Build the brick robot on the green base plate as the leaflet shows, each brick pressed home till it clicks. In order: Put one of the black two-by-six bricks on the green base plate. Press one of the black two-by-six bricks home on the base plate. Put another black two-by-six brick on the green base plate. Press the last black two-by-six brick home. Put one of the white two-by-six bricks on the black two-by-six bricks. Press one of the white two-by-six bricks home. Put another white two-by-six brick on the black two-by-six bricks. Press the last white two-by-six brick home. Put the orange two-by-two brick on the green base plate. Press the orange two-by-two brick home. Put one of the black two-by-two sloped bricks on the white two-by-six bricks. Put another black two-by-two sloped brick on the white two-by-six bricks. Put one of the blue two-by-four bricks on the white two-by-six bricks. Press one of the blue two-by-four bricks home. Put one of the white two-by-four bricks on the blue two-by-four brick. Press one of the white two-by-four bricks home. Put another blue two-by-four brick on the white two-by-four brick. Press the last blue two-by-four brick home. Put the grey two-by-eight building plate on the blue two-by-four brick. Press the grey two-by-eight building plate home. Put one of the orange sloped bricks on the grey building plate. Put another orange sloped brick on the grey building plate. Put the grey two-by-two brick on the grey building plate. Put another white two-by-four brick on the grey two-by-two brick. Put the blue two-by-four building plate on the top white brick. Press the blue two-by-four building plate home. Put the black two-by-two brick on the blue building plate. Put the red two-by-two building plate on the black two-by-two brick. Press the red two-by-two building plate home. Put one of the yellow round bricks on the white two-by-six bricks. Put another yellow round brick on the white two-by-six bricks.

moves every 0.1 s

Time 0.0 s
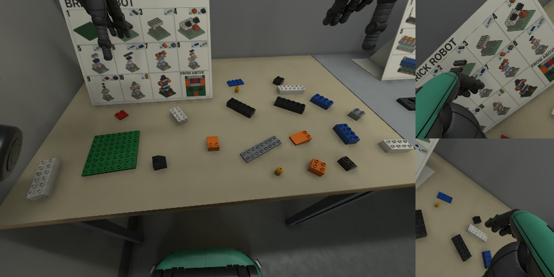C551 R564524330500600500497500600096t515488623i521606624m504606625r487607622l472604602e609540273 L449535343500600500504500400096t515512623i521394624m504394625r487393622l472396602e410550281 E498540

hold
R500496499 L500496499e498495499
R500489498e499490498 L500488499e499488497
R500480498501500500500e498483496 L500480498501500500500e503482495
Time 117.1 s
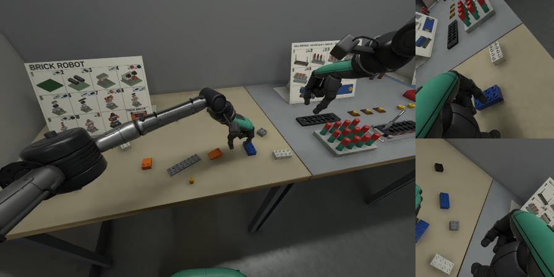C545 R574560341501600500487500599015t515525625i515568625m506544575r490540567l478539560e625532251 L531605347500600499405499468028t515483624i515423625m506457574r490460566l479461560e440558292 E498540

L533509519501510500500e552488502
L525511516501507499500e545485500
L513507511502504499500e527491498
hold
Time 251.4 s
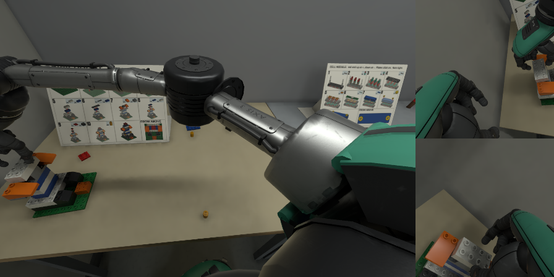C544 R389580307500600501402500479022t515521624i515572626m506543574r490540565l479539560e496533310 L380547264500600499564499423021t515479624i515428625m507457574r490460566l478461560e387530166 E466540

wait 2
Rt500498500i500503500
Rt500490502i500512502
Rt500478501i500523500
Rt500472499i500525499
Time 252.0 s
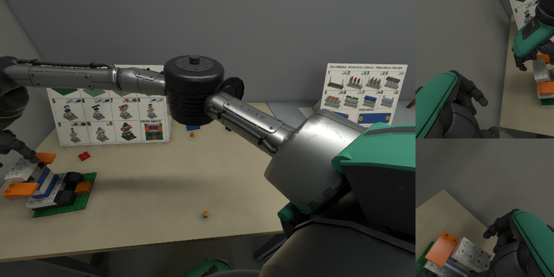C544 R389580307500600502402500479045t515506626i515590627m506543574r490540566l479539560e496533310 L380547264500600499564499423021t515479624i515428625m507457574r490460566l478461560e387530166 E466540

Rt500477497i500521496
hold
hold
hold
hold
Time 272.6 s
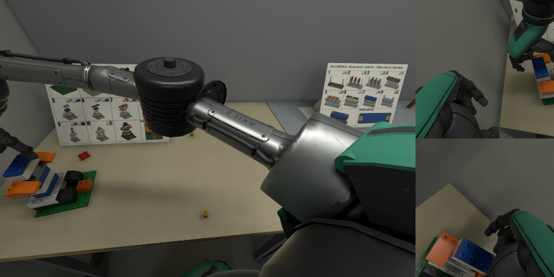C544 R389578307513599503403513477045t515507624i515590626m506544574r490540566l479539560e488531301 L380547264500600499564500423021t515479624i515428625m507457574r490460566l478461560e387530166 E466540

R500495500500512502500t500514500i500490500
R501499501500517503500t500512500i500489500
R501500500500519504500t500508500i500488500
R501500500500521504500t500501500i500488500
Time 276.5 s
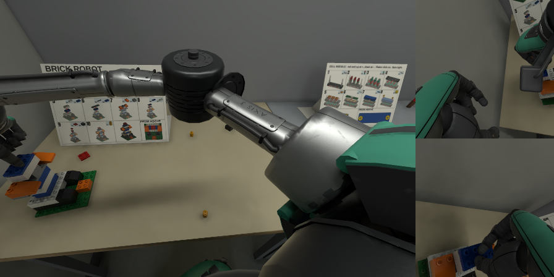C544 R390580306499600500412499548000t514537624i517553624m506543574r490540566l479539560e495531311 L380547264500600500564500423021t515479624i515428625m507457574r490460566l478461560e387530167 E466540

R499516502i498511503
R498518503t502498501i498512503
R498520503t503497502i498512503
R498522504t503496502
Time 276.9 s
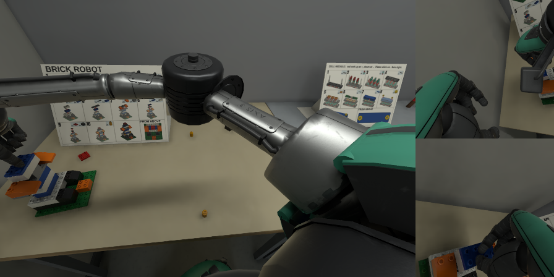C544 R389580307499600501412499548000t513539623i516556625m506543574r490540566l479539560e494532311 L380547264500600500564500423021t515479624i515428625m507457574r490460566l478461560e386530167 E466540

R497502504t503495502i498512502 L496502503
Rt504494502i498512502
Rt503493502
hold
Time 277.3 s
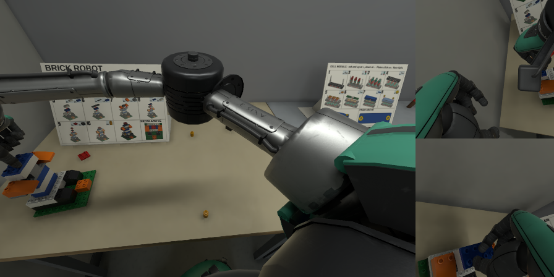C544 R390579306500600500412500548001t517534625i516557625m506543574r490540566l479539560e496531310 L380547264500600499564499423021t515479624i515428625m507457574r490460566l478461560e388530166 E466540

hold
Rt500498501i498511503
Rt499499500
hold
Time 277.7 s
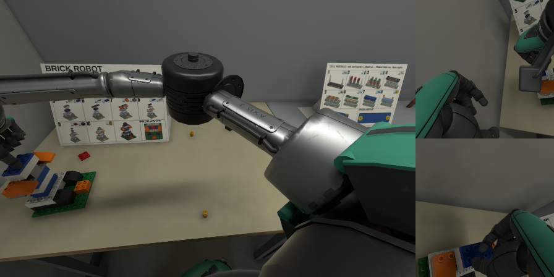C544 R390579306500600500412499548002t517533625i516558626m506543574r490540566l479539560e495532310 L380547264500600500564500423021t515479624i515428625m507457574r490460566l478461560e387530166 E466540

R503500504500501499500t499494499i498517501
R508490507500502499500t499487499i498525500
R516488513500506500500t499484499i499529498
R529493519500512500500i499524497
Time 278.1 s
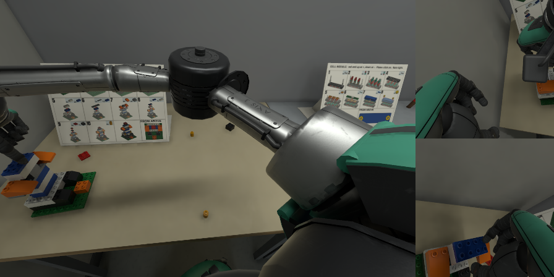C544 R394576309500600501415500552025t515522624i514581626m506543574r490540566l479539560e499530313 L380547264500600499564499423021t515479624i515428625m507457574r490460566l478461560e388530166 E466540

R539500524500515500500t500495500i501501499e529493521
R544504526500516499500t500499500i501490500e533495521
R546507528499517499500i501487501e535498520
R546509528499517499500e536501518
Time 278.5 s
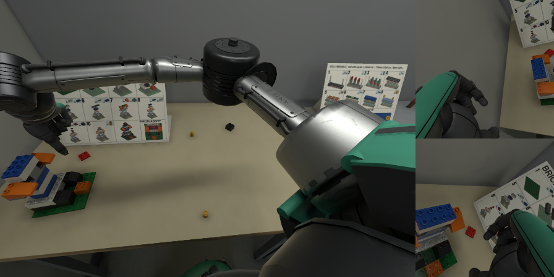C544 R412577320500600500429500571029t515517624i515579625m506543574r490540566l479539560e513528322 L380547264500600500564500423021t515479624i515428625m507457574r490460566l478461560e387530166 E466540

R546509528500516499500i500497500e535501515
R545509528500516499500e534500512
R546509528500516499500i500499500
R546510528500516499500
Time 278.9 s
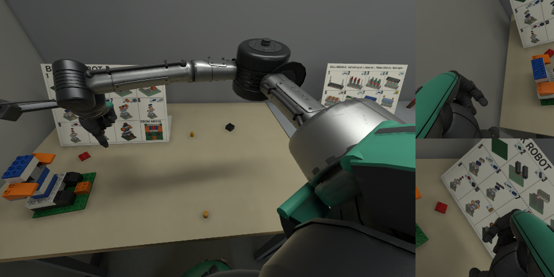C544 R429581331500600500446500584027t515517624i515577625m506543574r490540566l479539560e529529328 L380547264500600500564500423021t515479624i515428625m507457574r490460566l478461560e387530166 E466540

R545511527500517499500
R545510528500517499500
R545510528500516499500e534502503 L500500500
R545510527500516500500e533501501
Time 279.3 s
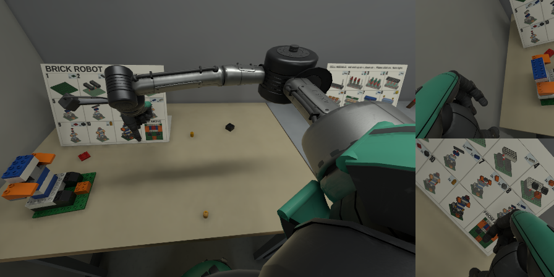C544 R452586344500600500471500596027t515518624i515576625m506543574r490540566l479539560e544531330 L380547264500600500564499423021t515479624i515428625m507457574r490460566l478461560e387530166 E466540

R545511527500516500500e532503499
R545511527499516499500e530504498
R545511527499516499500e529504497
R544511527500516499500e527505496
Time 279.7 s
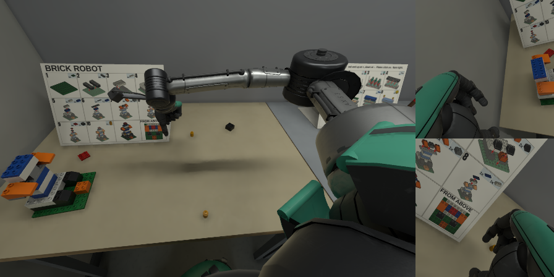C544 R472591356500600499496501600027t515518624i515576625m506543574r490540566l479539560e558533329 L380547264500600499564499423021t515479624i515428625m507457574r490460566l478461560e387530166 E466540

R544510528501517500500e527504494
R544511527500517500500e526504493
R545511527500516500500e523503493
R545512527500516499500
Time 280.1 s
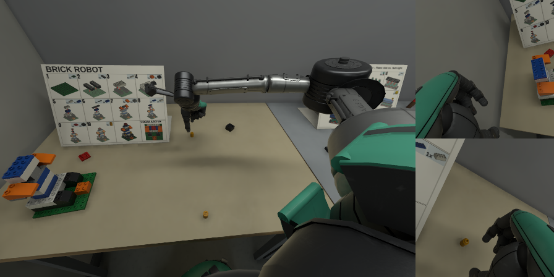C544 R491596368500600500521500598027t515517624i515576625m506543574r490540566l479539560e569535327 L380547264500600500564500423021t515479624i515428625m507457574r490460566l478461560e387530166 E466540

R544512528500516499500
R543512528500516500500
R544513527500516500500
R544513526501516500500
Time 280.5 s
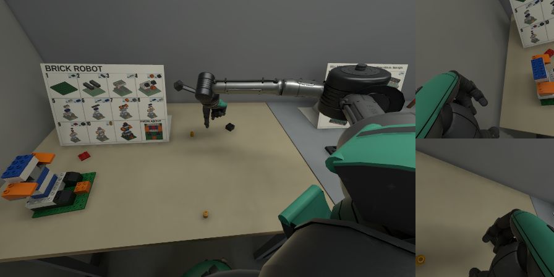C544 R511601380500600499544501590027t515517624i515576625m506543574r490540566l479539560e577537323 L380547264500600500564500423021t515479624i515428625m507457574r490460566l478461560e387530166 E466540

R542513525501516499500e508501496
R539513524500515499500e504500498
R533514521500513500500e502502499
R527517516500510500500
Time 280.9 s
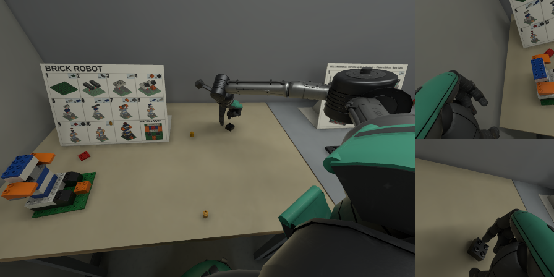C544 R528607390500600499563501578027t515517624i515576625m506543574r490540566l479539560e579538322 L380547264500600499564499423021t515479624i515428625m507457574r490460566l478461560e387530166 E466540

R518514511500507500500
hold
R501500500
R500499499
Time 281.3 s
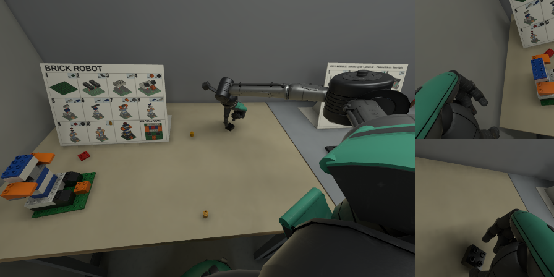C544 R533611393500600499567501574027t515517624i515576625m506543574r490540566l479539560e579539322 L380547264500600499564500423021t515479624i515428625m507457574r490460566l478461560e387530166 E466540

hold
R500504499501500500500
R501511498
R501514498
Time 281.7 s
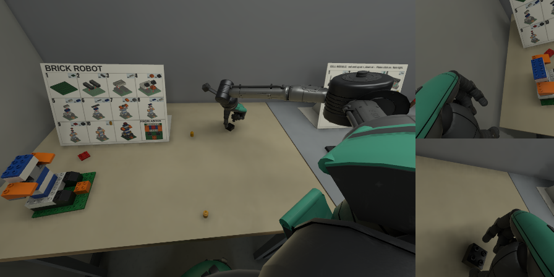C544 R533613393500600500568500574027t515517624i515576625m506543574r490540566l479539560e579539322 L380547264500600499564500423021t515479624i515428625m507457574r490460566l478461560e387530166 E466540

R501513499
R500509499
R500504499
hold
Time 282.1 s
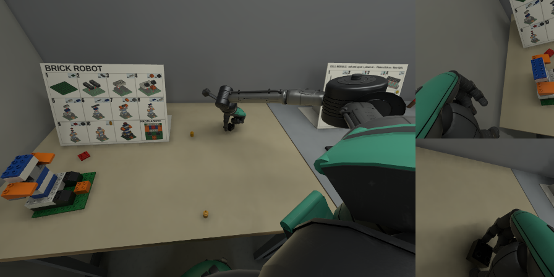C544 R533617392500600500567500574027t515517624i515576625m506543574r490540566l479539560e579541322 L380547264500600499564499423021t515479624i515428625m507457574r490460566l478461560e387530166 E466540

hold
Rt500505500i500495500
Rt500510500i500489500
R500500500t500511500i500488500
Rt500510500i501490500
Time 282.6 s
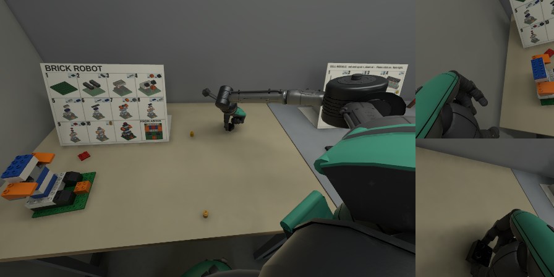C544 R533617392500600500567500574018t515524624i515569625m506543574r490540566l479539560e579541322 L380547264500600499564499423021t515479624i515428625m507457574r490460566l478461560e387530166 E466540

Rt500502499i501496499
R500500500t501511497i502487496m500500497r500500497l500501498
Rt502520493i503479492l501500497
Rt502523493i503479493m500500497r500500497l501500497
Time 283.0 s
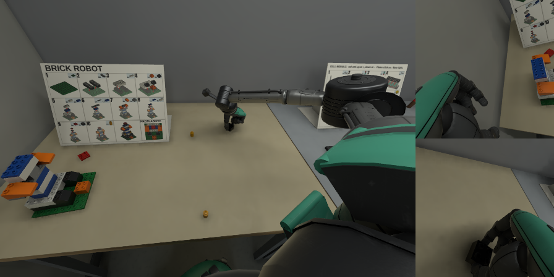C544 R533617392500600500567500574015t515525624i516566625m506543573r490540564l478539559e579541322 L380547264500600499564500423021t515479624i515428625m507457574r490460566l478461560e387530166 E466540

Rt502525492i503478492m500500497r500500497l501501497
Rm500500497r500500497l501500498
R499492499m500500497r500500497l500500498
R496480498500499500500m500500497r500500497l500500498
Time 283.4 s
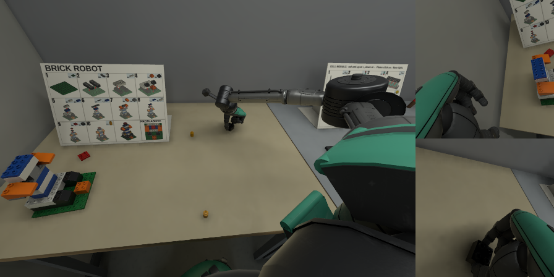C544 R533616392500600500567500574014t515526624i515566625m507544568r490540560l479540555e579540322 L380547264500600499564499423021t515479624i515428625m507457574r490460566l478461560e387530166 E466540

R490474494500494500500
R481474488500488500500m500500497r500501497l500501498
R472476482500483499500
R464478478500479500500e502493499
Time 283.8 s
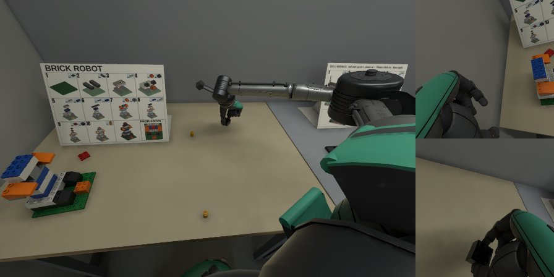C544 R525605387501600500554499584014t515526624i515566625m507544565r491541557l479540552e581538321 L380547264500600499564499423021t515479624i515428625m507457574r490460566l478461560e387530166 E466540

R460479476500478500500m500501498r499501499l500501499e501492500
R459481475500478500500e497493502
R458484474500478500500
R457484475500478500500m500501499r500502499
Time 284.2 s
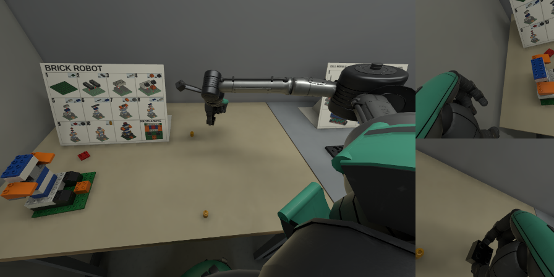C544 R507597377500600501524499597015t515526624i515566625m507545563r490542556l478541552e580535322 L380547264500600499564499423021t515479624i515428625m507457574r490460566l478461560e387530166 E466540

R457485474499478500500
R457485474499478501500
R458486474500478501500e486494506
R457486474500478500500e483492507
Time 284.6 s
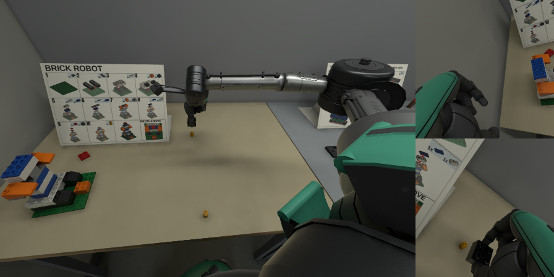C544 R488591365500600501490499600015t515526624i515566625m507545562r490543556l478542551e574533325 L380547264500600499564499423021t515479624i515428625m507457574r490460566l478461560e387530166 E466540

R457486473500478500500e481494507
R457487473499478500500e480495507
R457488474499478501500e478494506
R457488474500478501500
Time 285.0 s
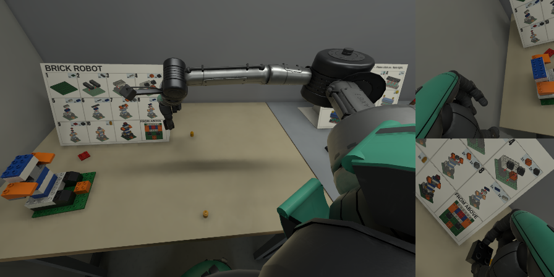C544 R469585354500600500458500591015t515526624i515566625m507545562r490543556l478542551e565531328 L380547264500600499564499423021t515479624i515428625m507457574r490460566l478461560e387530166 E466540

R457487474500477501500
R457489474500478500500
R456488474500478500500
R456488474500478501500e468493502
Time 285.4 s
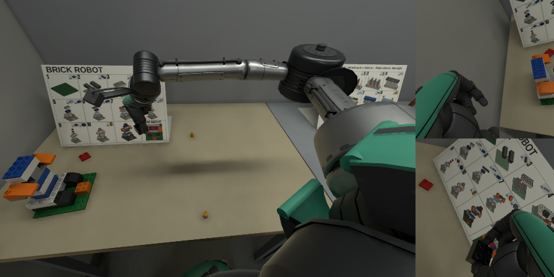C544 R449580343501600501430500571015t515526624i515566625m507545562r490543556l478542551e552530330 L380548264500600499564499423021t515479624i515428625m507457574r490460566l478461560e387530166 E466540

R457489474500478501500
R457489474500478501500
R457489473499478501500
R457489473499478501500
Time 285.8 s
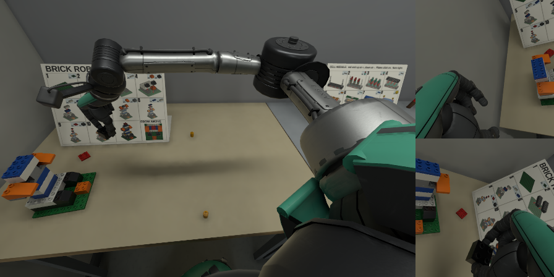C544 R430575331500600500410500543015t515526624i515566625m507545562r490543556l478542551e537528329 L380547264500600499564500423021t515479624i515428625m507457574r490460566l478461560e387530166 E466540

R456490474500478501500e460498492
R456491474500478500500
R456492474500478500500
R456494474500478501500
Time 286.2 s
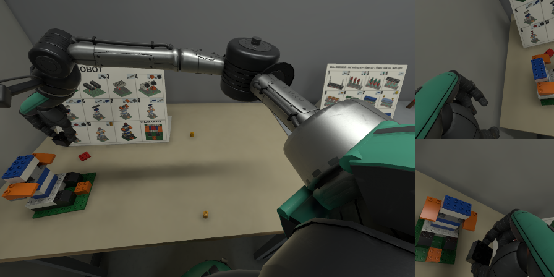C544 R410571319500600500401500511015t515526624i515566625m507545562r490543556l478542551e518529325 L380547264500600499564500423021t515479624i515428625m507457574r490460566l478461560e387530166 E466540

R458497475500479501500
R462500477500480501500
R468505481500482501500
R476513486500487501500e473506479
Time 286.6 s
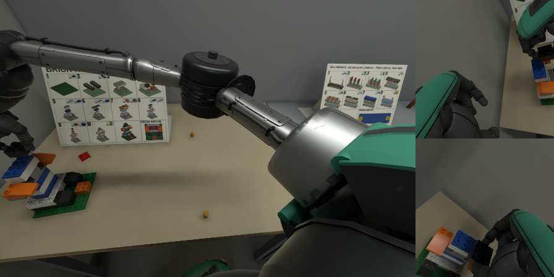C544 R394571309500600499402500480015t515526624i515566625m507545562r490543556l478542551e500533314 L380548264500600499564499423021t515479624i515428625m507457574r490460566l478461560e387530166 E466540

R485514491500492501500e483502486
hold
hold
hold
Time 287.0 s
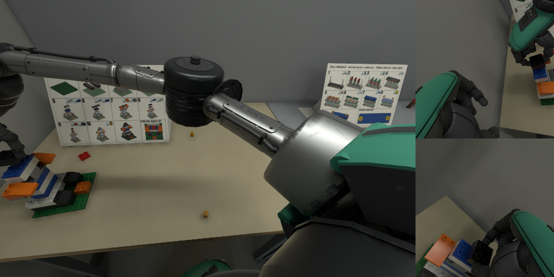C544 R390575306499600499404499473015t515526624i515566625m507545562r490543556l478542551e495533310 L380547264500600499564499423021t515479624i515428625m507457574r490460566l478461560e387530166 E466540

hold
hold
R498504499501503499500
R496508499501505499500
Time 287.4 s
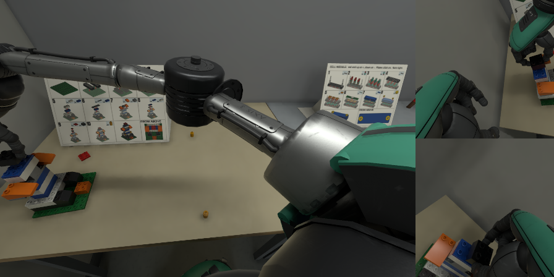C544 R389576306500600500403500475015t515526624i515566625m507545562r490543556l478542551e495533310 L380547264500600499564499423021t515479624i515428625m507457574r490460566l478461560e387530166 E466540

R497508499500504499500
R499506500
R500504500
R501503500
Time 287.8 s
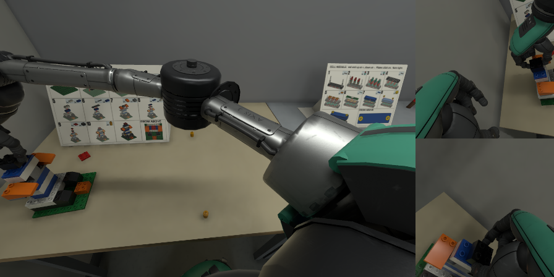C544 R388578306501600500402501478015t515526624i515566625m507545562r490543556l478542551e494534309 L380547264500600499564499423021t515479624i515428625m507457574r490460566l478461560e387530166 E466540

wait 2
R500502500
hold
Rt503525492i504476492
R501500500t503526491i504475491
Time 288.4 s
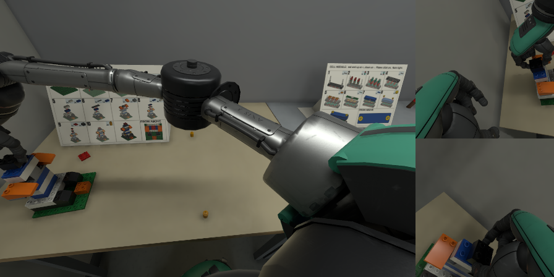C544 R388579306501600500402501478015t515526624i515567625m507545562r490543556l478542551e494534309 L380547264500600499564500423021t515479624i515428625m507457574r490460566l478461560e387530166 E466540

R501499499
hold
hold
hold
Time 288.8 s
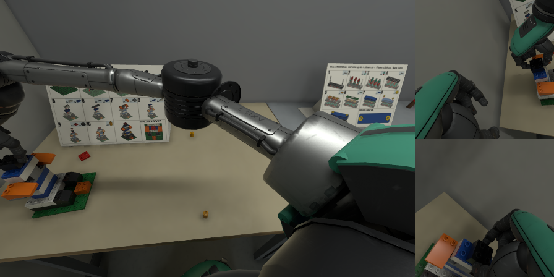C544 R389578306501600500402501478015t515526624i515567625m507545562r490543556l478542551e495534309 L380547264500600499564499423021t515479624i515428625m507457574r490460566l478461560e387530166 E466540

R500500500
R500502500
R500505500
R500506500
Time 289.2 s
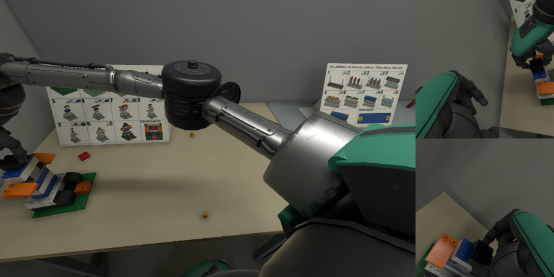C544 R389579306500600500402500478015t515526624i515567625m507545562r490543556l478542551e494534309 L380547264500600500564500423021t515479624i515428625m507457574r490460566l478461560e387530166 E466540

R500508500
R500510500
R500511500
R500512500
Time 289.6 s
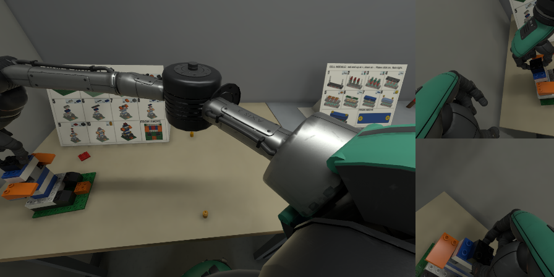C544 R388580306500600500402500478015t515526624i515566625m507545562r490543556l478542551e494535310 L380547264500600500564500423021t515479624i515428625m507457574r490460566l478461560e387530166 E466540

R499500500500500500500
R500500500
hold
hold
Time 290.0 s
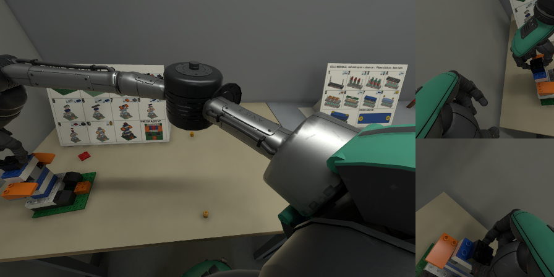C544 R389580306500600500402500478015t515526624i515566625m507545562r490543556l478542551e495535310 L380547264500600499564499423021t515479624i515428625m507457574r490460566l478461560e387530166 E466540

hold
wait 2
Lt500502501i500497501
Lt500510502i500488502
Lt500522501i500476501
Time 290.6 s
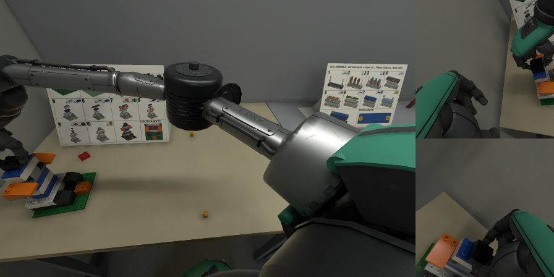C544 R389580306500600500402500478015t515526624i515566625m507545562r490543556l478542551e495535310 L380547264500600499564500423026t515482626i515423627m507457574r490460566l478461560e387530166 E466540

Lt500528498i500475498
Lt501524496i501480496
Lt501514497
hold
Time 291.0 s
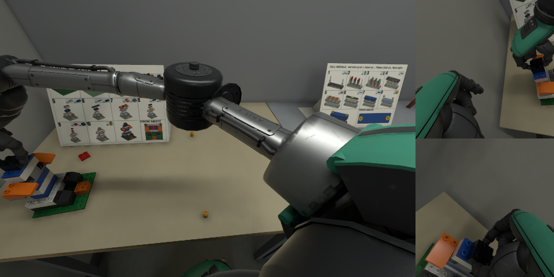C544 R389580306500600500402500478015t515526624i515566625m507545562r490543556l478542551e495535310 L380547264500600499564500423067t515511623i515400626m507457574r490460566l478461560e387530166 E466540

Lt500502500i500494498
hold
hold
Rt502523493i504477492 Lt500498501i500501501
